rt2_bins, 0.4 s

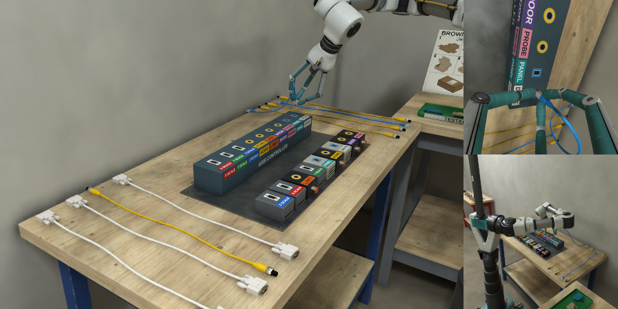R 540 -351 150, 39 -35 -85, 60 -61 52, 11, tips 0 -16 200, 8 4 200, -9 6 201. Base. Camera 534 947 532, 15 -90 -41, -99 -17 0

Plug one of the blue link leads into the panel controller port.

0 139 128 115 103 96 178 232 128 128 128 128 128 128 128 128 128 128 128 128
